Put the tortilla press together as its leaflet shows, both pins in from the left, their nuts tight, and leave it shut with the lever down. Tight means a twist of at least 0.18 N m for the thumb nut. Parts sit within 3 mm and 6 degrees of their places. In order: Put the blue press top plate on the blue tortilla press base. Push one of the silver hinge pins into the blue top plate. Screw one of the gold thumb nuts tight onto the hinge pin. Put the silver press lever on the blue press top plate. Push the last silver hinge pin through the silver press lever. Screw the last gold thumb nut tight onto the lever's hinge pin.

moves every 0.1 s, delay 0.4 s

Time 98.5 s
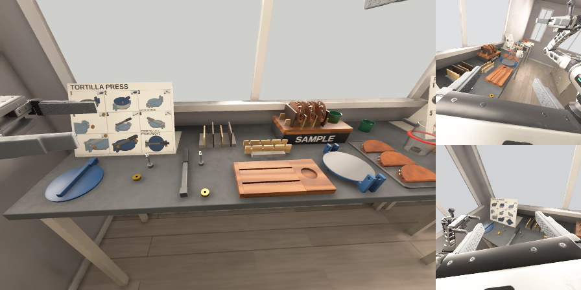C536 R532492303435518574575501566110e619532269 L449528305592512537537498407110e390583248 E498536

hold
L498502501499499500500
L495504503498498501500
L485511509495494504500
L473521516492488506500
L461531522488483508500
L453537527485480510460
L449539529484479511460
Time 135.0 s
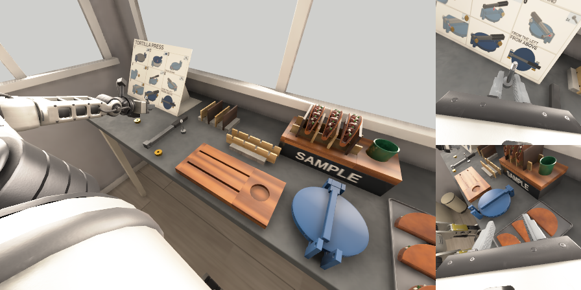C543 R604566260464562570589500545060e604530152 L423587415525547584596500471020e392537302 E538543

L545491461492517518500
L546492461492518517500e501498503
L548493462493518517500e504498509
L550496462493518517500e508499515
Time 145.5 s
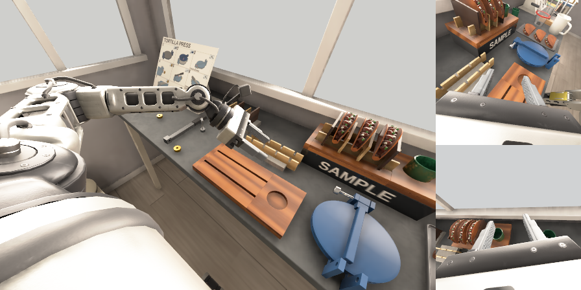C543 R642532290541547578589500454060e618538185 L532574326581553475470500405060e414542325 E538543

R500500501 B504500574
B504500578
B505500580
B505500582
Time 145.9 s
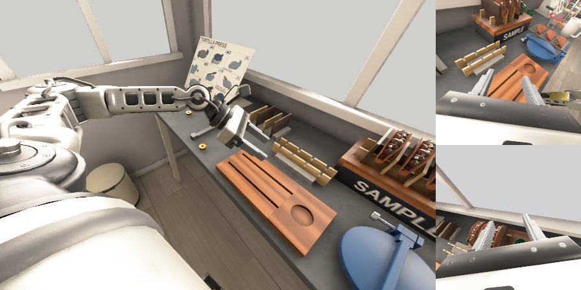C543 R641532290541547578589500454060e618539186 L531574326581553475470500405060e413542325 E538543

B504500584
L499500500 B504501585
L499500500 B505501585
B505500585
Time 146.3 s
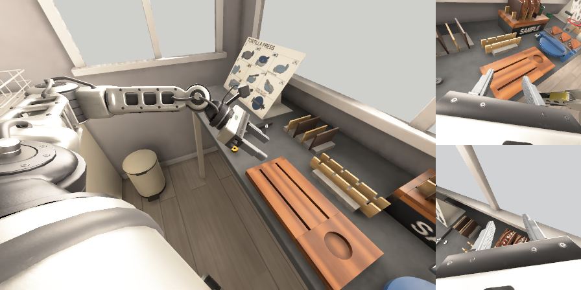C543 R641532290541547578589500454060e618539187 L531574326581553475470500405060e413542324 E538543

B505500584
B504500583
B504501581
B504501579
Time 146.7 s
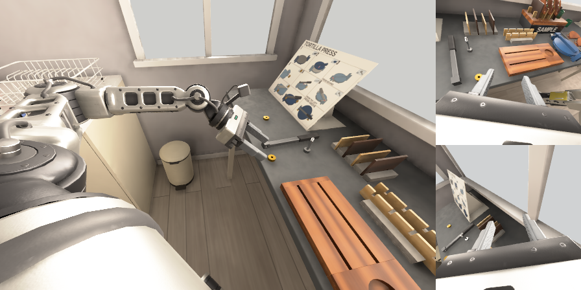C543 R641532290541547578589500454060e618539187 L531575326581553475470500405060e413542324 E538543

B505500576
B504500572
B504500568
B503500564
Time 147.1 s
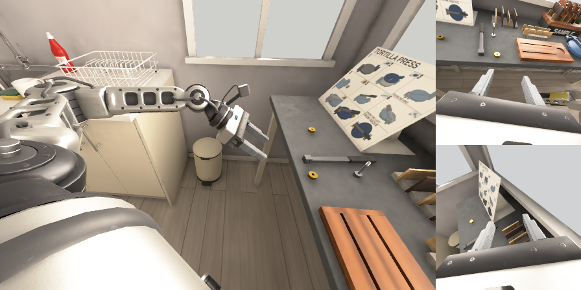C543 R641532290541547578589500454060e618538187 L531574326581553475470500405060e413542324 E538543

B503500559
B503500553
R500500499 L501500500 B503500548
L501500500 B502500542
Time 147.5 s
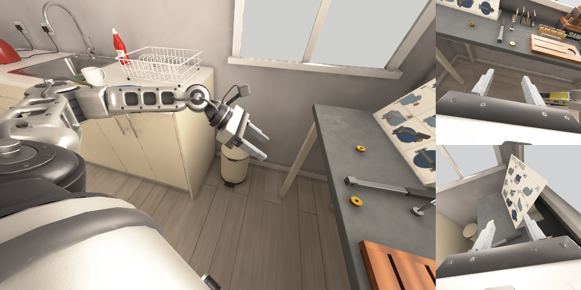C543 R641532290541547578589500454060e618538186 L531574326581553475470500405060e414542325 E538543

B502500536
B502500529
R501500499 B502500522
L501500500 B501500515
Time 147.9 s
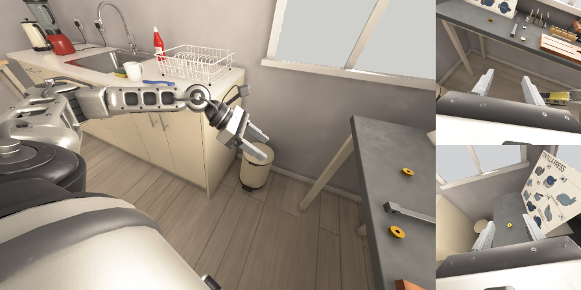C543 R641532290541547578589500454060e617538184 L531575326581553475470500405060e415542325 E538543

L501500499 B500500509
R500500499
hold
hold
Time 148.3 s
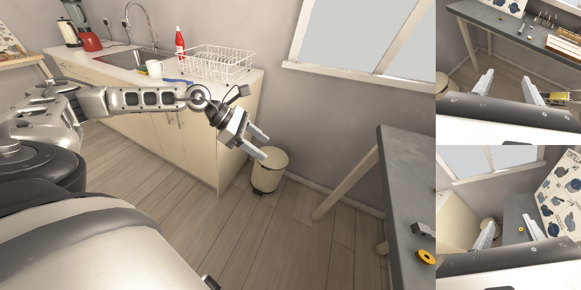C543 R642532290541547578589500454060e617538183 L531574326581553474470500405060e416542326 E538543

hold
E499500
E487498
E462493
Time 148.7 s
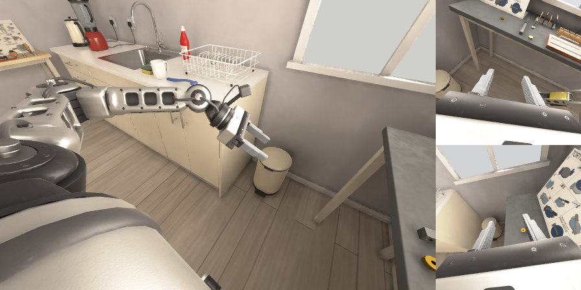C543 R642532289541547578589500454060e617538182 L532575326581553475470500405060e416542327 E538543

E429487
E397481
E371477
E355474
E350473
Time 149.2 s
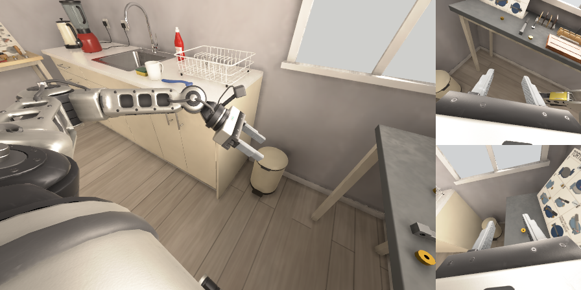C542 R636532301534547581592500461060e620539192 L523575328583553481478500402060e408542319 E533542

E356474
E374477
E402482
E437489
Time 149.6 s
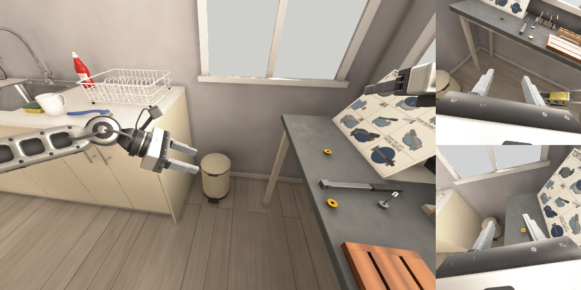C537 R589534354494547588600500507060e624541249 L476577328582553520524500403060e377544268 E507537

hold
hold
hold
hold
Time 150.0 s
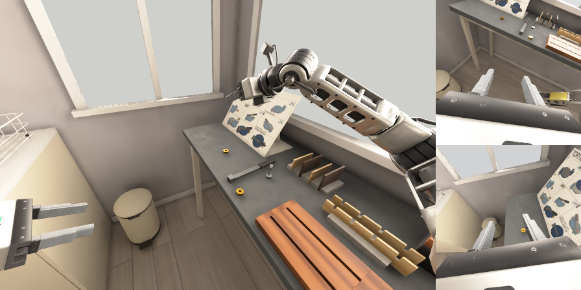C531 R500536382445547569578500562060e589543316 L423579296556553564575500434060e376547191 E472531

hold
hold
R500504501
R500510503
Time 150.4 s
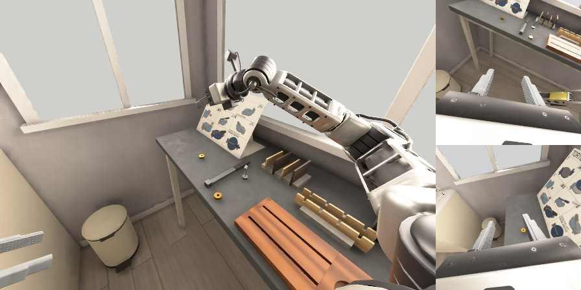C530 R489537382440547565573500568060e582543322 L418579290551553568580500440060e379547182 E468530

R500525508
R500539513500500500492
R499552517
R499558519
R499561520
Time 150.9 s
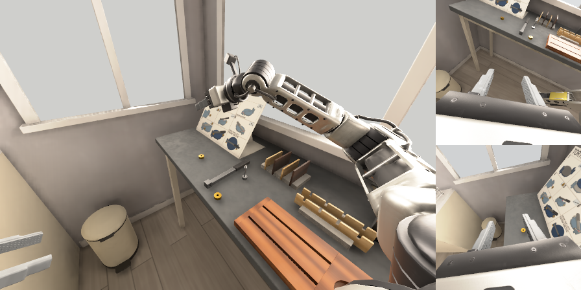C530 R489540383440547565573500568060e582544322 L418579290551553568580500440060e379547182 E468530

R500561520
R499559519
R499555517e491516500
R499542513
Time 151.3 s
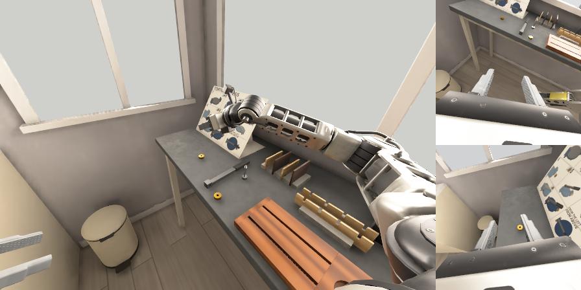C530 R488566391440547564573500568052e583552320 L418579290551553568580500440060e379547182 E468530

R500527509
R499516505
R497509504
R496506504
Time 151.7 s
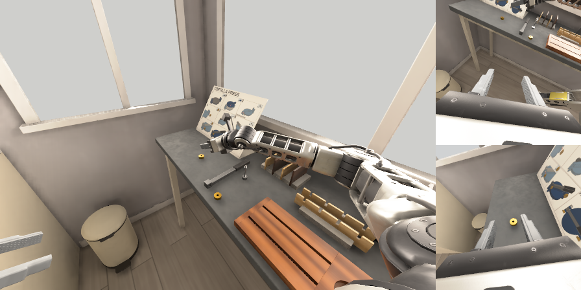C530 R488588399440547564573500568052e579560320 L418579290551553568580500440060e379547182 E468530

R496505504
R497506504
R498505503
hold
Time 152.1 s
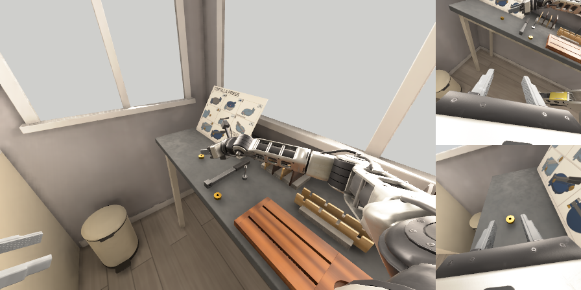C530 R487593401440547565573500568052e577562320 L418579290551553568580500440060e379547182 E468530

R499501500
hold
hold
hold
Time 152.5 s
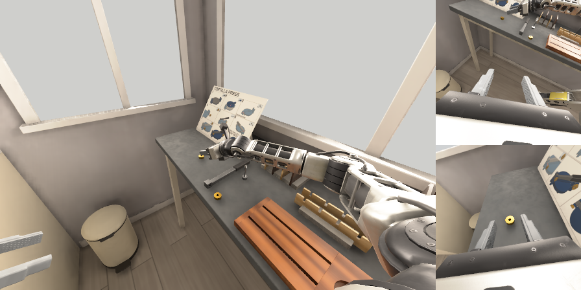C530 R486596402440547565573500568052e575563321 L418579290551553568580500440060e378547182 E468530

R498503502
R495508505
R492514508
R490517510
R491515509
R492512508
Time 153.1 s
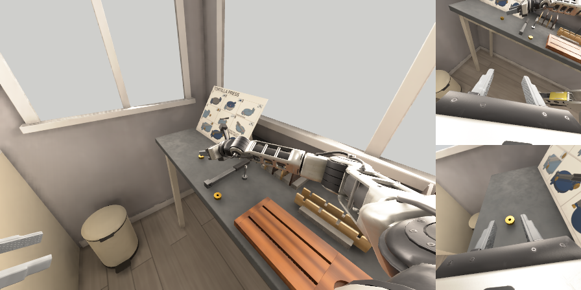C530 R485597403440547564573500568052e573564321 L418579290551553568580500440060e378547182 E468530

R494511507
R494510507
R496507505
R497504502
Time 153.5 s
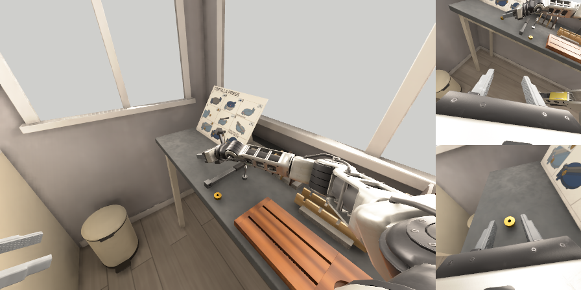C530 R481604407440547564573500568052e566566323 L418579290551553568580500440060e379547182 E468530

hold
hold
hold
R501500500500500500460
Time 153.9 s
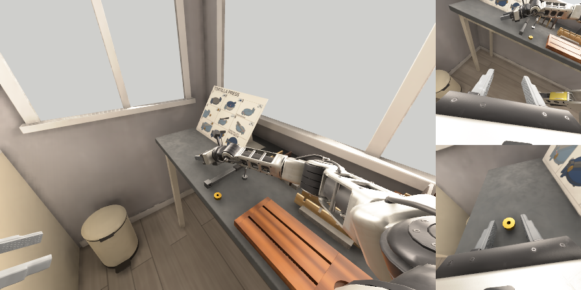C530 R479607409440547565573500568052e563567323 L418579290551553568580500440060e379547182 E468530

R501500500500500500460
R500500500500500500460
hold
R500500500500500500460
R500501500500500500490
R500500500500500500490
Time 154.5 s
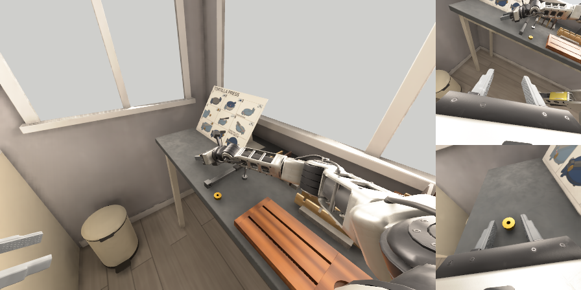C530 R479607409440547565573500568052e563567323 L418579290551553568580500440060e378547182 E468530

R500500500500500500490
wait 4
R500493500
R500486500
R500478499499501500500
R498475495496503500500
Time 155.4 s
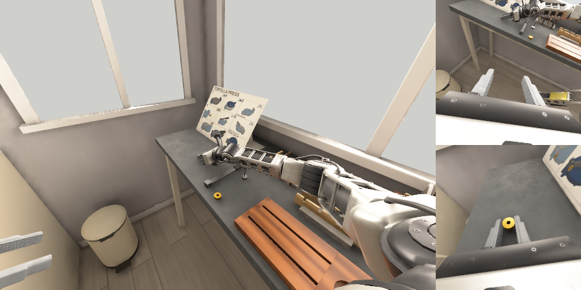C530 R479607409440547565573500568026e563568323 L418579290551553568580500440060e379547182 E468530

R495477486489508501500e503491503
R494480477481513502500
R492477469475519503500
R490475462471522503500
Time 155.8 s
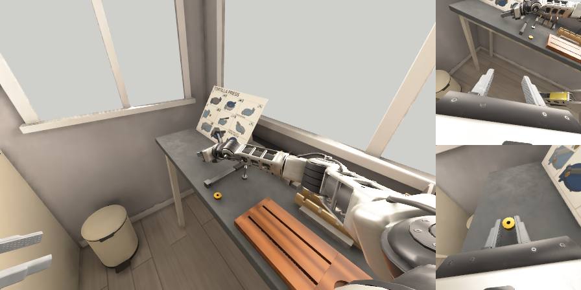C530 R479600408441548565574501567026e564565324 L418579290551553568580500440060e378547182 E468530

R489473458469524503500
R488473457468524503500
R487472457467524503500
R487472456467524503500
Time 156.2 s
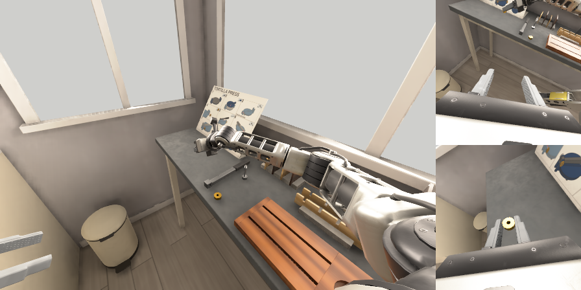C530 R476590397452564560586521546026e562561326 L418579290551553568580500440060e378547182 E468530

R486471455467523503500
R486471454468523503500
R485470454468524503500e475479504
R485469454467524503500e485472504
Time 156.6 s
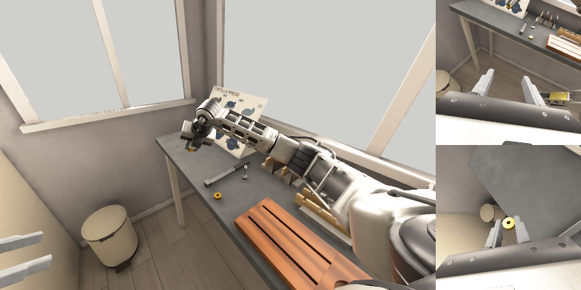C530 R471579379466586538593537499026e550556330 L418579290551553568580500440060e378547182 E468530

R485468455468523504500e494469504
R485469457469522504500e498476502
R487474465474519503500e495486501
R490480474480514502500
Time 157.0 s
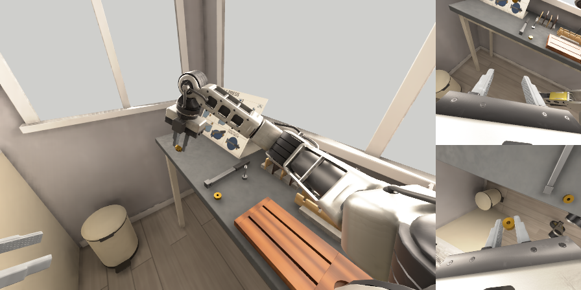C530 R466566360470595507582529451026e540547332 L418579290551553568580500440060e379547182 E468530

R494489485488508501500
R497495493494503501500
hold
hold
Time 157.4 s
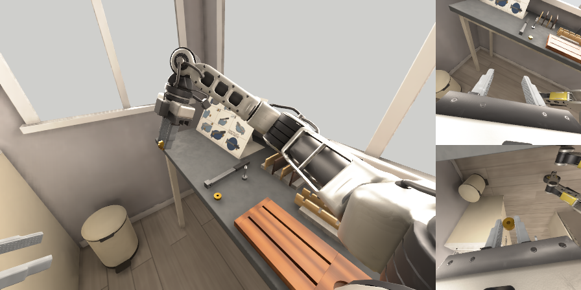C530 R460555344463591479562506421026e538541333 L418580290551553568580500440060e378547182 E468530

hold
B500500498
B500500494
B499500487
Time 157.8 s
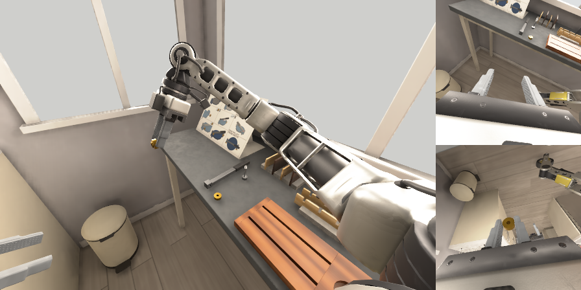C530 R459552341461588473558500418026e538541332 L418580290551553568580500440060e379547182 E468530

B499500480
R501500500500501500500 B498500473
B498500466
L501500501 B498500459
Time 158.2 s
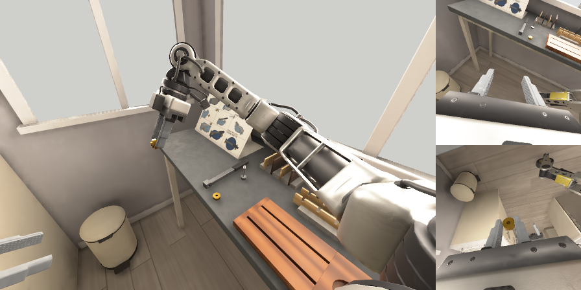C530 R459552341461588473558500418026e538541332 L418580290551553568580500440060e379547182 E468530

B498500453
B497500448
R501499500 B496500443
R501499500 B496500437
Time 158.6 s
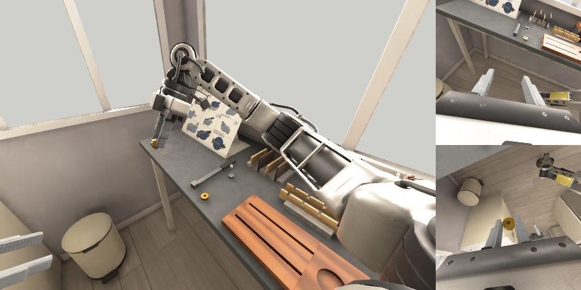C530 R459553341461588474557501418026e536541333 L418580290551553568580500440060e379547180 E468530

B496501432
B496501429
R500500500 B496500425
B496500422
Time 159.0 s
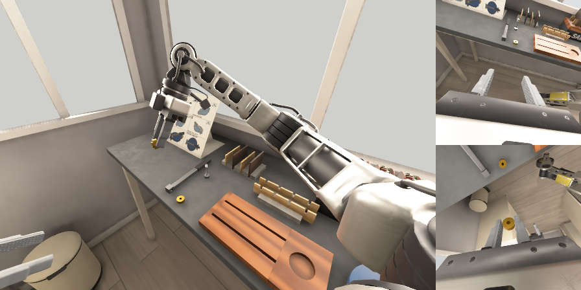C530 R459552341461588473557501418026e538541333 L418580291551553568580500440060e378547182 E468530

B496500419
L500500500 B495500418
B495500416
R501500500 B495501415
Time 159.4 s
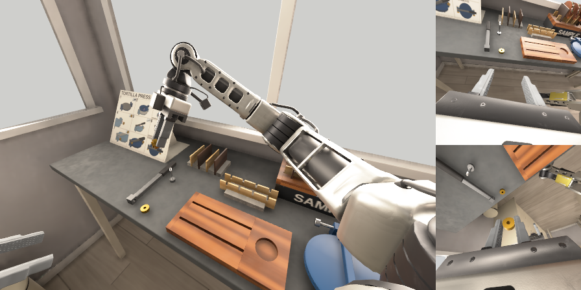C530 R459552341461588473557501418026e538541332 L418580290551553568580500440060e378547182 E468530

B495501415
L500500500 B495500415
B496500416
B496501418
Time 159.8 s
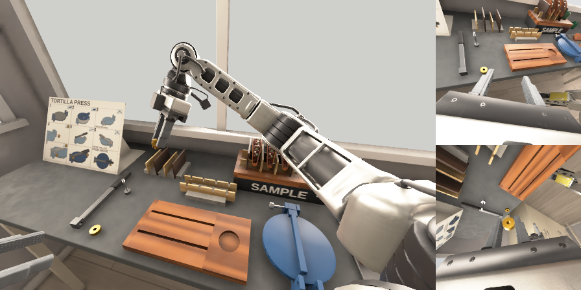C530 R459552341461588473557501418026e538541332 L418580291551553568580500440060e378547182 E468530

B495501420
B495500423
B496500426
B496500430
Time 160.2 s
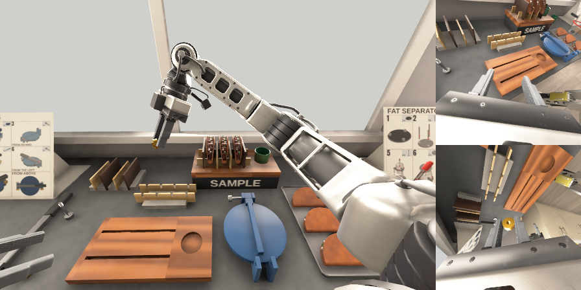C530 R459553341461588473557501418026e538541332 L418580291551553568580500440060e378547182 E468530

B496500434
B497500439
L500500499 B497500444
R499500500 B497500449
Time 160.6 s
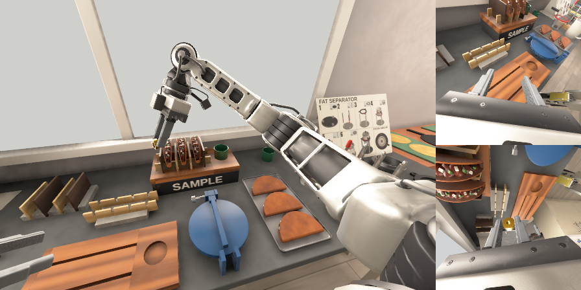C530 R459553341461588473557501418026e535541333 L418580291551553568580500440060e379547179 E468530

B497500455
R499499499 B498501461
B499501468
B499500475
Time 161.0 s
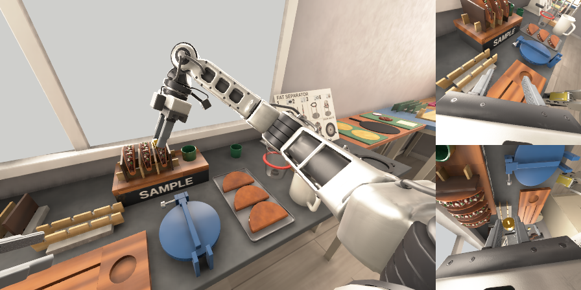C530 R459553341461588473557500418026e538541332 L418580290551553568580500440060e378547182 E468530

B499500482
R500500500 L500499499 B499500488
L499500499
hold
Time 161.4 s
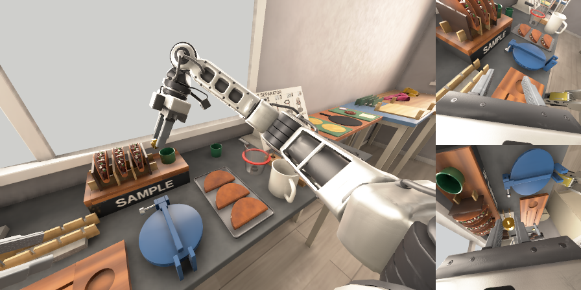C530 R459552341461588473557500418026e538541332 L418580290551553568580500440060e379547182 E468530

hold
hold
R501504500 L502501505499502500500
R501510501 L506503512497504499480
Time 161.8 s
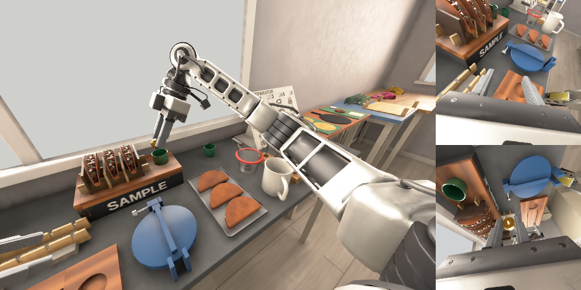C530 R459552341461588473557501418026e538541332 L418580290551553568580500440060e378547182 E468530

R503525502 L511508526493508498500
R506539503 L516515538490513498500
R508552505500501500500 L519524545488515498500
R508558505 L520531545487515498500
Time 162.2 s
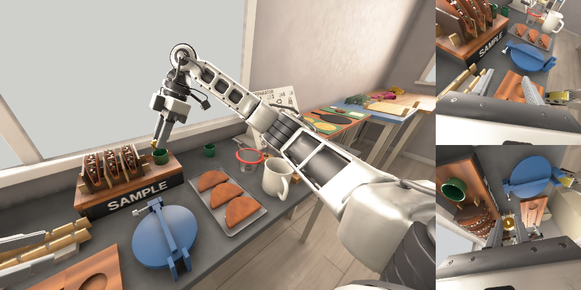C530 R459554341461588474557501418026e539542333 L419580293553554565578498438055e378549186 E468530

R508561504 L518537542488514498500
R509560504500501500500 L516538537490513498500
R508554504 L513533525494508498500
R507545503 L509524514497503500500
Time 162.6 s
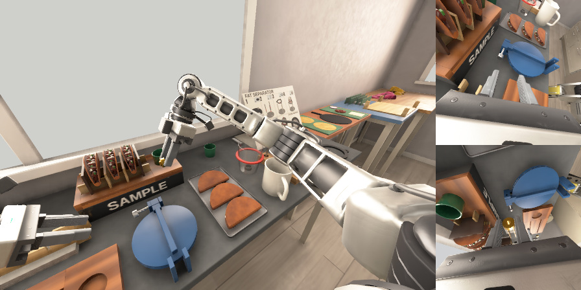C530 R462575343461588474556500417026e546552331 L427590310567561542563484424040e380557215 E468530

R503530501 L507513507
R500516500 L507505506
R497506498 L508502507
R494501496 L508501506
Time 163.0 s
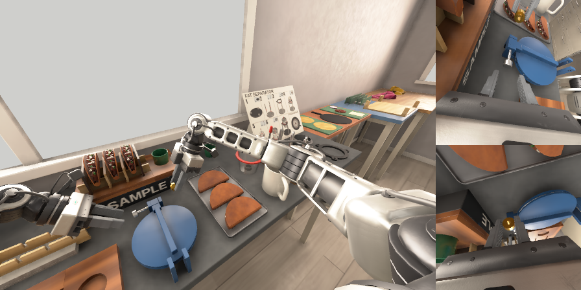C530 R465598344461588474556500417026e551562328 L433603322573563526552474419040e390562235 E468530

R492499495 L506500504500501499500
R493499496
R495500497
R497500498
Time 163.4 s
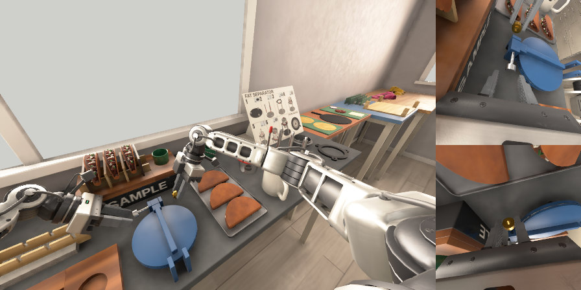C530 R464603343461588474556501417026e551564327 L436605324572564527553475419040e392563238 E468530

R498500499
hold
hold
L500500501500501500474
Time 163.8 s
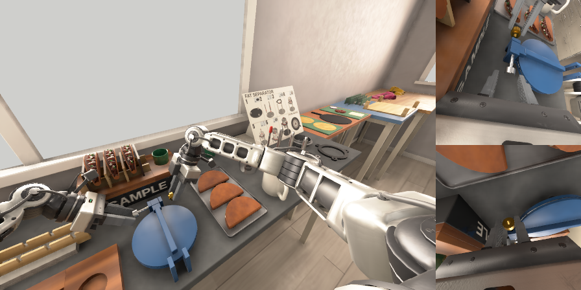C530 R462603342461588474556500417026e549564327 L437605325572563527553475419040e392563238 E468530

L501499501
hold
hold
hold
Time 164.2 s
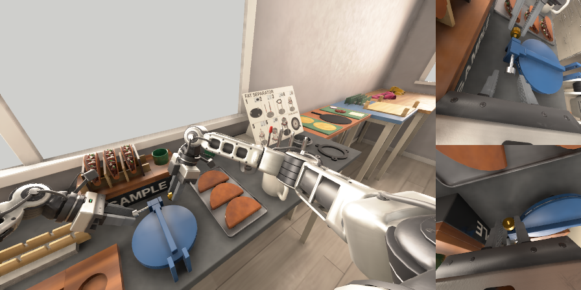C530 R462603342461588474556501417026e549564327 L437605325572563527553475419039e392563238 E468530

L501499500
L501499500499501500500
L502498501498501502500
L502497501497501504500
L501498501497501504500
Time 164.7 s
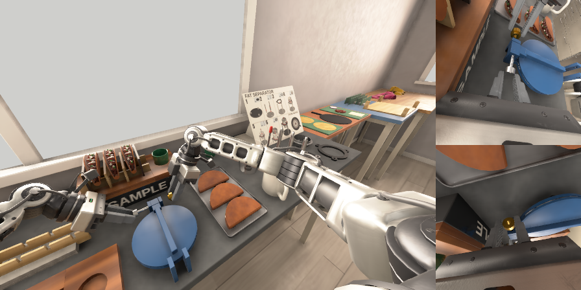C530 R462603342461588474556500417026e549564327 L437605325572563528553475419021e392563238 E468530

L501499501498501503500
L503500501
L504500502
L504500503
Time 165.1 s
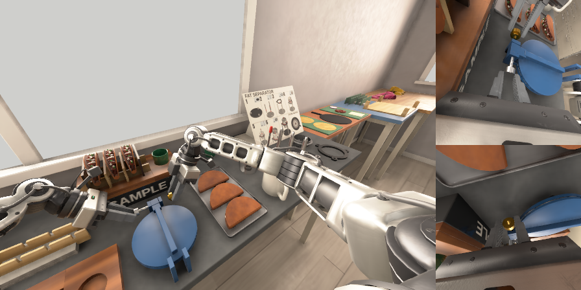C530 R462603342461588474556500417026e549564327 L437604325570567525553474419020e393560240 E468530

L505500503
L505500503
L505500503
L505500503
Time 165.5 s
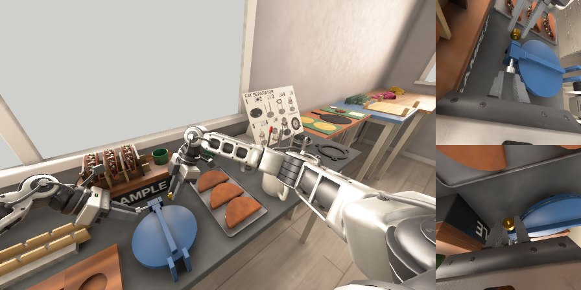C530 R462603342461588474556500417026e549564327 L439604326569568524553474419020e394560242 E468530

L505500503
L504500503
L504499503
L504499502
